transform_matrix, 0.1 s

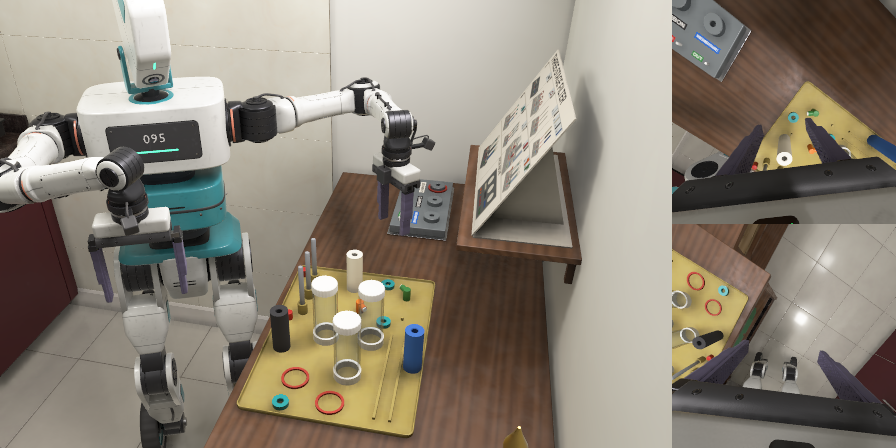R 508 -15 252, 0 0 -100, 0 -100 0, 128. L 241 545 175, 0 0 -100, 93 37 0, 78. Base. Camera 1506 185 985, -84 14 -53, 18 98 -1
right matrix: 1.000 -0.001 0.001 0.508 -0.001 -1.000 -0.001 -0.015 0.001 0.001 -1.000 0.252; gripper: 0.128
left matrix: -0.366 0.931 -0.002 0.241 0.931 0.366 0.002 0.545 0.003 -0.001 -1.000 0.175; gripper: 0.078
base: 0.000 0.000 0.000

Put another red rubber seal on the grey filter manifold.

right matrix: 1.000 -0.001 0.000 0.508 -0.001 -1.000 0.000 -0.015 0.000 0.000 -1.000 0.252
left matrix: -0.365 0.931 0.003 0.282 0.931 0.365 -0.002 0.513 -0.003 0.002 -1.000 0.183
